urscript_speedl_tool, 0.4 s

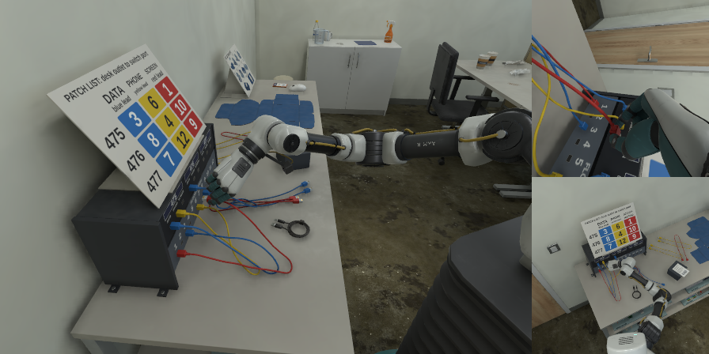R -137 486 588, -70 70 13, -18 1 -98, 2, tips 16 34 124, 16 58 125, 7 45 62, -10 43 56, -22 42 51. Base. Camera 683, 0 58 81, 100 0 0

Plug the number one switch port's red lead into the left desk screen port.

speedl(in_tool([-0.036, 0.001, 0.084, -0.11, -0.02, -0.10]), a=5)
rq_move(255)
set_thumb([0.000, 0.000, 0.000])
set_index([0.000, 0.000, 0.000])
set_middle([0.000, 0.000, 0.000])
set_ring([0.000, 0.000, 0.000])
set_little([0.000, 0.000, 0.000])
set_base([0.000, 0.000, 0.000])
